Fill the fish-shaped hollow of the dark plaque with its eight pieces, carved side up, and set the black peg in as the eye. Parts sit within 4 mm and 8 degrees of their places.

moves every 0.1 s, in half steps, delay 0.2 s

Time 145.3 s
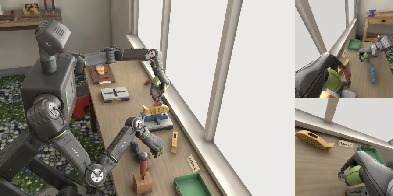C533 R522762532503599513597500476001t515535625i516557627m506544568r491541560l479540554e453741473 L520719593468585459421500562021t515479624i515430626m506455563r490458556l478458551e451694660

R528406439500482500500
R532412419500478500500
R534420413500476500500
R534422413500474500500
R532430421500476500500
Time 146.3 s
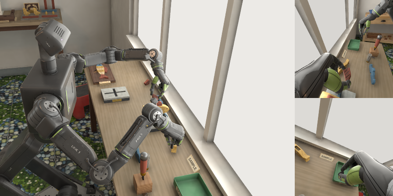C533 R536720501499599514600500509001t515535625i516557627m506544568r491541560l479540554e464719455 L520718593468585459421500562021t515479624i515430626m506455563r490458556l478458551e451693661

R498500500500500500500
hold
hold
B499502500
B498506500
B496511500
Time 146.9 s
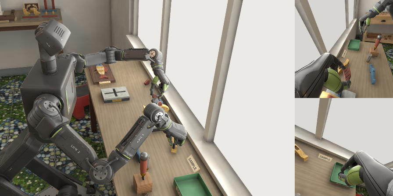C533 R537718499499599514599500511001t515535625i516557627m506544568r491541560l479540554e465718454 L520719593468585459421500562021t515479624i515430626m506455563r490458556l478458551e451693661

B495516500
Lt503486497r499499500 B493520500
B491524500
B490528500
B489532499
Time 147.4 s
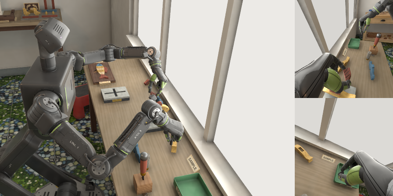C533 R534718506499599514599500511001t515535625i516557627m506544568r491541560l479540554e462718461 L517718601468585459422500562021t516479624i515430626m506455563r490457556l478458551e449693667

B487535499
Rt502507498 L498498502t500486497l500500499 B486539500
B485543500
B484547500
B482550500
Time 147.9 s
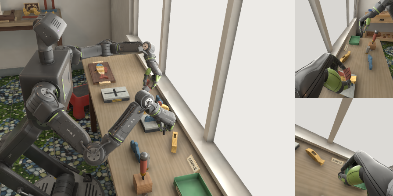C533 R528718523499599514599500511001t515535625i516557627m506544568r491541560l479540554e455718478 L511718617468585460422500562021t516479624i515430626m506455563r490457556l478458551e442693685

B481553500
B480556499
B480558499
B479560500
B478562500
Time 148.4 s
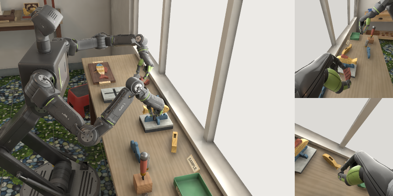C533 R516718553499599514599500510000t516535625i516557627m506544568r491541560l479540554e444718506 L499718648468585460422500562021t516478624i515429626m506455563r489457556l478458551e432693713

B477564499
B477566499
B476568500
B476567500
B475568499
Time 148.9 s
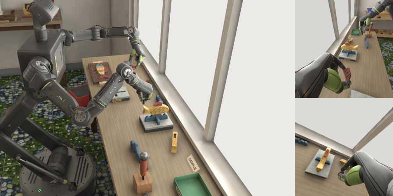C533 R503718588499599514599500510000t516535625i516557627m506544568r491541560l479540554e431718541 L486718682467585460422500562021t516478624i515429626m506455563r489457556l478458551e419693747

B476568499
B476569500
B476569500
B475569499
B476568499
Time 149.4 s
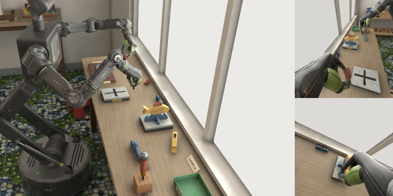C533 R490718622499599514599500510000t516535625i516557627m506544568r491541560l479540554e417718578 L473718716467585460422500562021t516478624i515429626m506455563r489457556l478458551e405693784

Li502515496 B476567500
B477566500
B477564499
B478563499
B479560500
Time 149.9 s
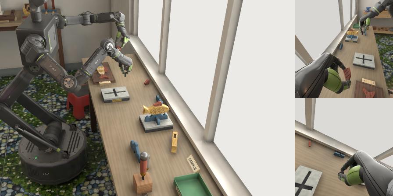C533 R475718662499599514600500510000t516535625i516557627m506544568r491541560l479540554e403718614 L458718756467585460422500563021t516479624i516430625m506455563r489457556l478458551e391693821

B480558500
Rt499506498i501492497 B481554500
B481552499
B482549499
B484546499
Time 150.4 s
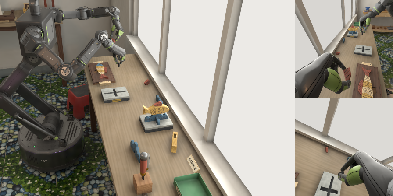C533 R464718691499599513600500510001t516535625i516557627m506544568r491541560l479540554e391718647 L448718785467585459422500563021t515479624i516430625m506455563r489457556l478458551e380693853

B485542500
Rt502508498 B486539500
B488535500
B490531500
B490527500
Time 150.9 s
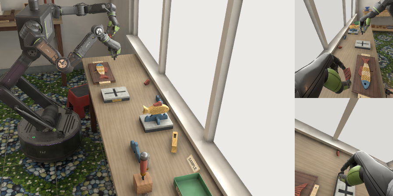C533 R454718717499599513600500509001t515534625i516556626m506544568r491541560l479540554e381718671 L438718811467585460422500563021t515479624i516430625m506455563r489457556l478458551e371693878

B492522500
B494518500
R498498496 B495514500
B496510499
B498505500
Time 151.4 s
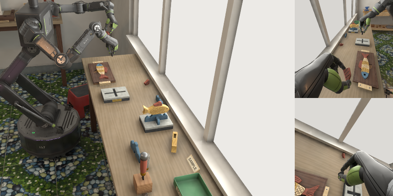C533 R449718729499599514600500510001t515534625i516557626m506544568r491541560l479540554e376718685 L433718824467585460422500563021t515479624i516430625m506455563r489457556l478458551e366693891

hold
hold
hold
hold
hold
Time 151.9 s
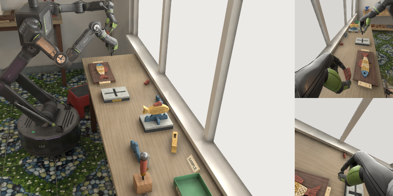C533 R449718731499599514600500509001t515534625i516557626m506544568r491541560l479540554e375718688 L433718825467585460422500563021t515479624i516430625m506455563r489457556l478458551e365693894

L494508484500504500500
L491520466500508500500
L487532448500512500500
L483540434500516498500
L477550420500520498500
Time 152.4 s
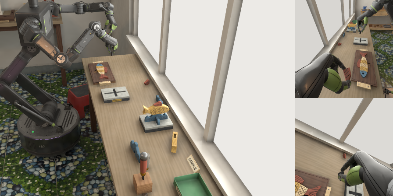C533 R449718731499599514600500510001t515534625i516557626m506544568r491541560l479540554e375718688 L431722821466585461425500566021t515479624i516430625m506455563r489457556l478458551e366695893

L475558408498522498500
L474564402498524498500e535532449
L476564402500524498500
L474562402500522498500
L474562402498522500500
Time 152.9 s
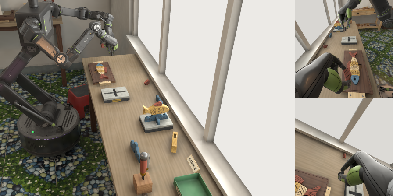C533 R449718731499599514600500509001t515534625i516557626m506544568r491541560l479540554e375718688 L425738797459586468440501580021t515479624i516430625m506455563r489457556l478458551e373703882

L473564404498524500500
R498498500 L475564408498522498500
L479558420498518498500
L481552432498516498500
L487540452500512498500e509512448
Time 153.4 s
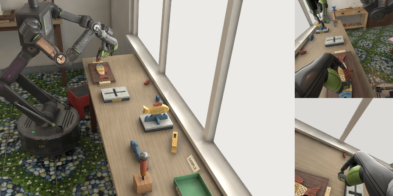C533 R449718731499599514600500510001t515534625i516557626m506544568r491541560l479540554e375718688 L418755771454585477459502591021t515479624i516430625m506455563r489457556l478458551e381713862

L488532468500508498500
L494514486
L496504498
hold
hold
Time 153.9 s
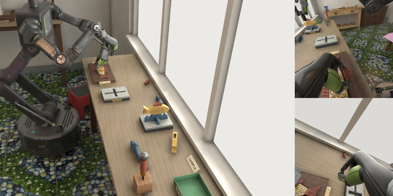C533 R449718731499599514600500510001t515534625i516557626m506544568r491541560l479540554e375718688 L416764761452586481467503594021t515479624i516430625m506455563r489457556l478458551e383717850

hold
hold
L500496504
hold
L498496504
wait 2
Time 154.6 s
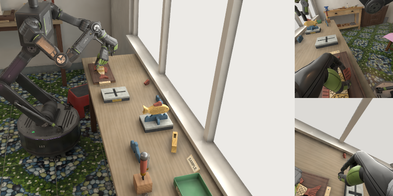C533 R449718731499599514600500509001t515534625i516557626m506544568r491541560l479540554e375718688 L416764762453586480466503594021t515479624i516430625m506455563r489457556l478458551e383717850

hold
L496504504500496502500
L494510508498492502500
L496512510498492502500
L496510508500494502500
L496510504t500486497
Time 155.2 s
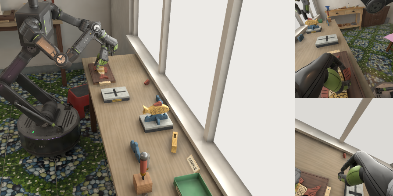C533 R449718731499599514600500510001t515534625i516557626m506544568r491541560l479540554e375718688 L415765762452585479464503593021t515479624i516430625m506455563r489457556l478458551e382718852

L498512502
L502514502
L504514502
L502514502
L500512500
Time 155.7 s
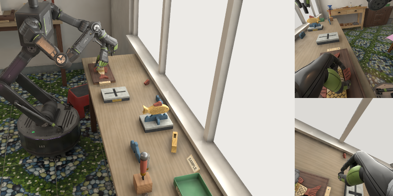C533 R449718731499599514600500509001t515534625i516557626m506544568r491541560l479540554e375718688 L415769764452585478461503592021t514479624i516430625m506455563r489457556l478458551e381720852

L498510502
L498510502
L498510502
hold
hold
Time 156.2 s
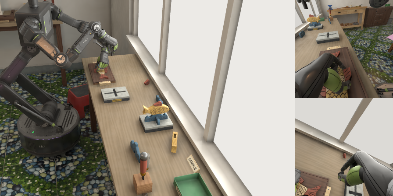C533 R449718731499599514600500510001t515534625i516557626m506544568r491541560l479540554e375718688 L416772764452585477461503592022t514480624i516431625m506455563r489457556l478458551e380722851

L498496502
L496486502
L496480502t502485498i501513497
L498478500
L498480502
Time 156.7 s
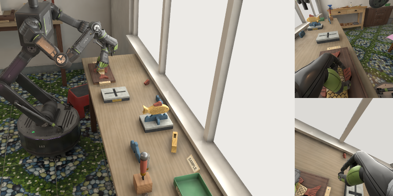C533 R449719731499599514600500510001t515534625i516557626m506544568r491541560l479540554e375718688 L416771764452585478461503592022t514480624i516431625m506455563r489457556l478458551e380721851

L498484502
L498490502
hold
hold
L496504500498500504500
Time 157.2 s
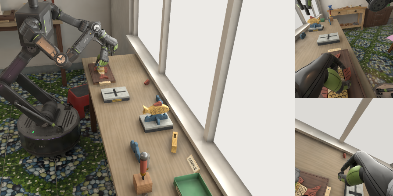C533 R449718731499599514600500510001t515534625i516557626m506544568r491541560l479540554e375718688 L416767764452585478461503592022t515479625i515430625m506455563r489457556l478458551e381720852

L494510500496500508500
L498516502
L502516504
L502514502
L500512500
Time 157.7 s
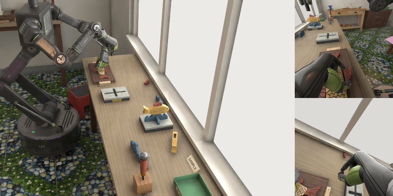C533 R449718731499599514600500509001t515534625i516557626m506544568r491541560l479540554e375718688 L415770764449583476461503592022t515479625i515430625m506455563r489457556l478458551e380721851

L498508500
L498508502
hold
hold
L498498500
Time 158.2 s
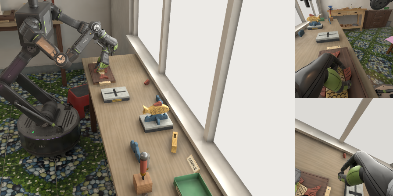C533 R449718731499599514600500509001t515534625i516557626m506544568r491541560l479540554e375718688 L416772764449583476461503592022t516480625i516431625m506455563r489457556l478458551e380723850

L498488502e506488504
L498482502
L498478502
L496480500
L496484502
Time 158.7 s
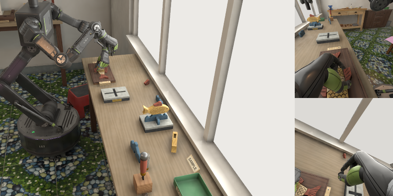C533 R449718731499599514600500510001t515534625i516557626m506544568r491541560l479540554e375717688 L416770764449583476461503592022t516480625i515431625m506455563r489457556l478458551e381721850

L498490502
hold
hold
hold
L496506500502502504500t500484497
L494512500502504508500
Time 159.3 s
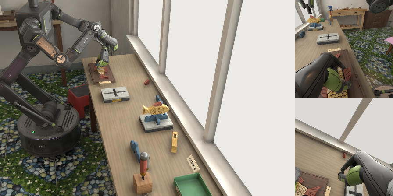C533 R449718731499599514600500509001t515534625i516557626m506544568r491541560l479540554e375718688 L416768764449583476461503592022t516480625i515431625m506455563r489457556l478458551e381720851

L498514502502504506500
L502516502
L502516502
L498512502
L498508502t502485497
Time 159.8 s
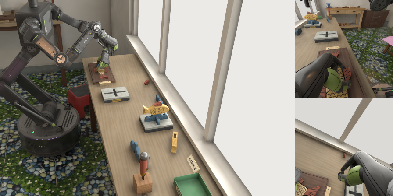C533 R449718731499599514600500509001t515534625i516557626m506544568r491541560l479540554e375718688 L416771764445581479463500593022t514479625i515430625m506455563r489457556l478458551e381721848

L498510502
L498510502
hold
hold
L496504504500498500500
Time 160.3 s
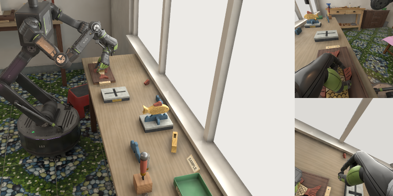C533 R449718731499599514600500509001t515534625i516557626m506544568r491541560l479540554e375718688 L416773764446581478463500593022t516480625i516431625m506455563r489457556l478458551e381721847

L496502504500494500500
L496502506502494500500
L498502508502494500500
L498506508
Rt502508498i501494498 L498510506
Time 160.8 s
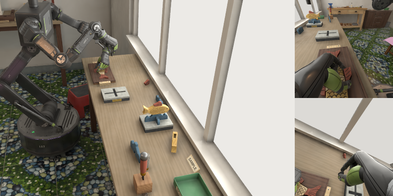C533 R449718731499599514600500510001t515534625i516557626m506544568r491541560l479540554e375718688 L416773764446581477461500592022t516479625i516430625m506455563r489457556l478458551e380722848

L498514506
L498516506
hold
Lt498485497
hold
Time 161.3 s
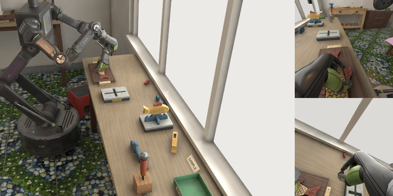C533 R448718731499599514600500509001t516535625i516557626m506544568r491541560l479540554e375717688 L416773764446581476460500592022t517479625i516430625m506455563r489457556l478458551e380722849

hold
L496508506
L496502506
Rt499507498i501493498 L496498506
L498494508500498500500
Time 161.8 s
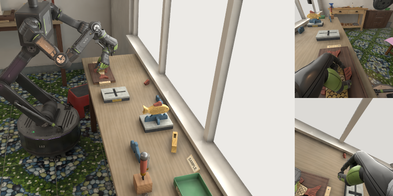C533 R449718731499599514600500510001t517535625i516557626m506544568r491541560l479540554e375718688 L416773764446581476460500592021t516479624i516430625m506455563r489457556l478458551e380722849

L498492508
L498492506
Lt501488498i501512497
Lt502490499i501510498
Lt502490498
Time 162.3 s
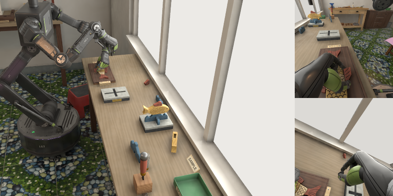C533 R449718731499599514600500510001t516535625i516557626m506544568r491541560l479540554e375717688 L416772765446581476459500591021t514479624i515430625m506455563r489457556l478458551e380722851

hold
Lt501489498
L498498500
L498500500
L498504500
L498506500
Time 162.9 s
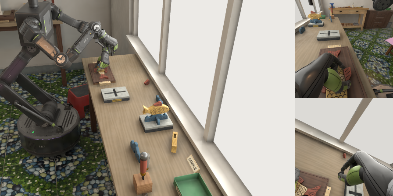C533 R449718731499599514600500510001t516535625i516557626m506544568r491541560l479540554e375718688 L416772765446581476459500591022t515479624i515430625m506455563r489457556l478458551e380722851

Lt501488498i501512497
L498502502t501487498i501513497
Lt501485497i501514496
hold
Lt500489498i501511498
L498500502t500496500i500503500
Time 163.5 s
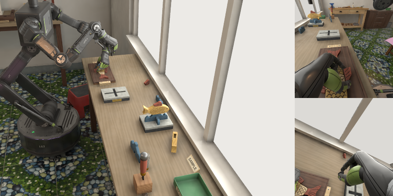C533 R449718731499599514600500509001t516535625i516557626m506544568r491541560l479540554e375718688 L416773765446581476459500591022t515479624i515430625m506455563r489457556l478458551e380722850

Lt500501500i500499500
L498498502t500503500i500497500
R496498504 L498496502t500505500i500495500
R490506514500498500500 L498490502t500508500i500490500m500501505r500502503l501501504
R484516528500496500500 L498482502t500506500i500490500m500500506r501503504l500501503
R475528544500492500500 L498472502t500503500m500500506r500502506l501502506
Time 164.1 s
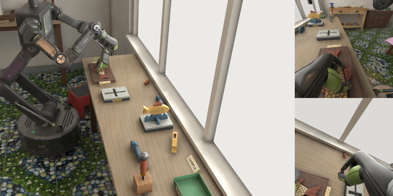C533 R449718731499599514600500509001t516535625i516557626m506544568r491541560l479540554e375718688 L416773765446581476459500591026t515482625i516427625m506455563r489457556l478458551e380722850

R467536555500490500500 L498464506i500499500m500500506l500501503e508480514
R459546569500488500500 L498458522500492500500t500499500m500501505r500500503
R455552579500486500500 L497456542500482502500i500502500r500500502l500500502
R451556585500484500500 L499454570498472504500r500500502
R451558587500484500500 L499456594496462506500m500500501r500500502
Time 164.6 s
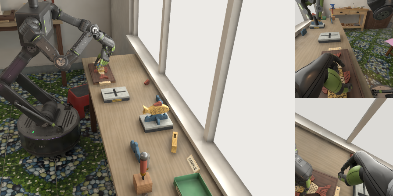C533 R442727743498599514599500517001t516535625i516557626m506544568r491541560l479540554e373724691 L416765767447581475457500590035t515487625i516418625m506456572r490460562l478460556e381719855

R451558587500484500500 L496460610496454506500r500500502l501500502
R451558587500484500500 L496460616496452506500r500500502e426470617
R451556583500484500500 L496460620494450504500i499500500e418462609
R455554579502484500500 L496464618494450504500
R459548569502486500500 L496466618494448506500
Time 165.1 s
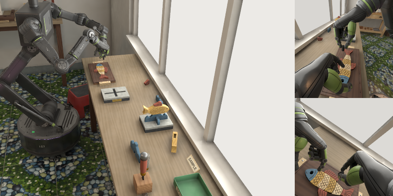C533 R429744767495599513595500532001t516535625i516557626m506544568r491541560l479540554e368735700 L416754791457578454427500568034t515487625i516419625m506457574r490460566l479461559e367713884

R465542557500490500500 L496464618494448504500
R473530542500492500500 L496464616494450504500
R480520530502494500500 L496466616494450504500
R490512514 L496466616494450502500
L494466612494450500500
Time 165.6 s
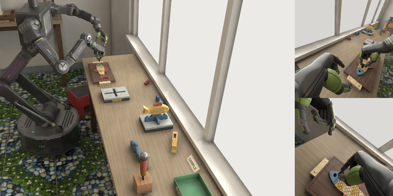C533 R419757785494599512590500543001t516535625i516557626m506544568r491541560l479540554e364741709 L416744823483573434403500526034t515487625i515419625m506457574r490460566l479461559e341700906

L496468598494456500500
R498496498 L497474584494462500500
L497480562496470500500
L497486544498480500500
L498490522500490500500
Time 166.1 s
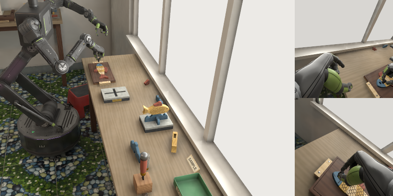C533 R418758787494599513590500544001t516535625i516557626m506544568r491541560l479540554e363742709 L417735852513569429402500482034t515487625i515419625m506457574r490460566l479461559e320684913

L498496506500496500500
hold
hold
hold
hold
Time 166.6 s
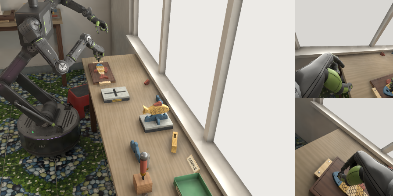C533 R418758787494599513590500544001t516535625i516557626m506544568r491541560l479540554e363742709 L417733859520568429404500473034t515487625i515419625m506457574r490460566l479461559e316680914

L498498494
hold
L498498494
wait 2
R502504496498500498500
R504510494496500498500
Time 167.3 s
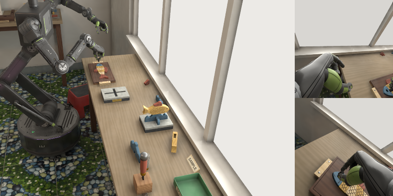C533 R418758787494599513590500544001t516535625i516557626m506544568r491541560l479540554e363742710 L417733858520568429404500473034t515487625i515419625m506457574r490460566l479461559e316680914

R504510492496500498500
R502508494
R500504496t498507498i501492498
hold
hold
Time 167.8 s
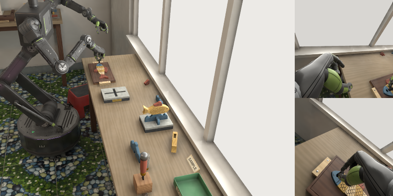C533 R419760786495599510590500544001t516535625i516557626m506544568r491541560l479540554e363742709 L417734858520568429404500473034t515487625i515419625m506457574r490460566l479461559e316680914

Rt501507498
R498500498
R498504498502500500500
R498510498504500500500
R498514498504500500500
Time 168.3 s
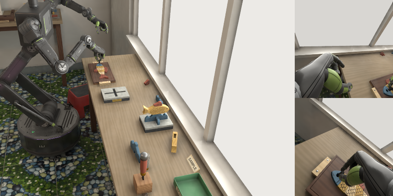C533 R419761786495599510590500544000t513535625i516557626m506544568r491541560l479540554e363742709 L417733858520568429404500473034t515487625i515419625m506457574r490460566l479461559e316680914

R498514498t503507499
R498514498
R498514498
R498514498t500504499
R498510498
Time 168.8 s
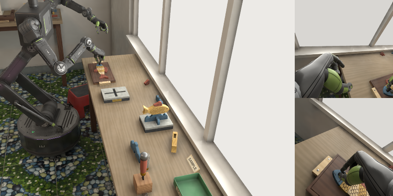C533 R419765786495599512590499544000t515539624i517552625m506544568r491541560l479540554e361744708 L417733858520568429404500473034t515487625i515419625m506457574r490460566l479461559e316680914

R498506498
hold
Rt500504499i500496499
Ri501495498r499501499
Ri500497499
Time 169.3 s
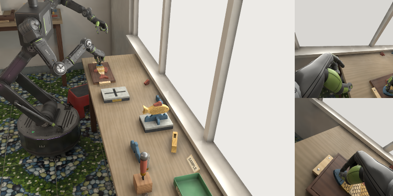C533 R419767786495599513590499544000t515540624i517552625m506544568r491541560l479540554e360744708 L417733858520568429404500473034t515487625i515419625m506457574r490460566l479461559e316680914

Rt500501500i500501500m500500503r500500502l500500502
R498498496t500493500i499508500m500500505r500500503l500498503
R498496496t500487500i499514500m500500505r500501503
R500494498t500486500i498516500m500500502r500500502l500499503
R500488500t500492500i499511500m500500502r500500502
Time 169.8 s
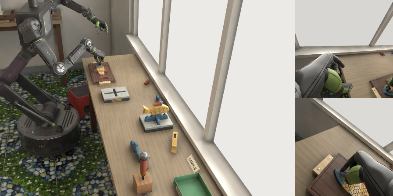C533 R419767786495599512590499544000t515539624i516553625m506543570r490541562l479540556e360744708 L417733858520568429404500473034t515487625i515419625m506457574r490460566l479461559e316680914

R498482500i499504500
R498472498i500499500r500500502
R498466494502500500500r500499501
R498472472506506502500r500499501
R501482446510512506500r500499501
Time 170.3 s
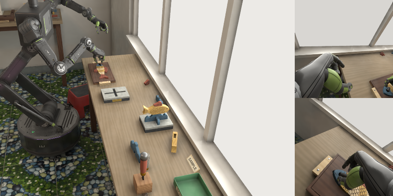C533 R419764786495599512590499544014t515527624i515568625m506543574r490541565l478539559e361744708 L417733858520568429404500473034t515487625i515419625m506457574r490460566l479461559e316680914

R499486422516518508500
R498484402522522508500
R498480388524526508500
R498478380526528508500
R498480378528528506500
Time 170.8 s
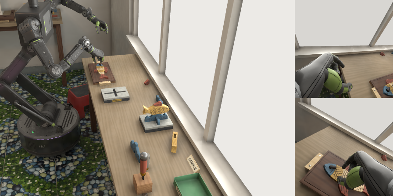C533 R419758770492596525595499532013t515527624i515567625m506543574r490540566l478539559e354744696 L417733858520568429404500473034t515487625i515419625m506457574r490460566l479461559e316680914

R498480376528528504500
R498480378528528504500
R498480378528528502500
R498482380526528500500
R496482384526528498500
